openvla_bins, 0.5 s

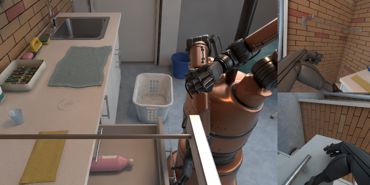R 161 385 1033, -72 55 43, -1 60 -80, 81, tips 13 -10 103, 18 89 104, 3 90 105, -11 91 102. L 161 -40 734, -90 36 25, 9 -41 91, 81, tips 13 10 103, 18 -89 104, 3 -89 105, -11 -90 102. Camera 1613, 0 -81 -59

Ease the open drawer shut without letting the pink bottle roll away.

83 129 129 128 128 128 255 128 128 128 128 128 128 128 128 128 128 127 128 128 128 128 128 128 128 255 128 128 128 128 128 128 128 128 128 128 128 128
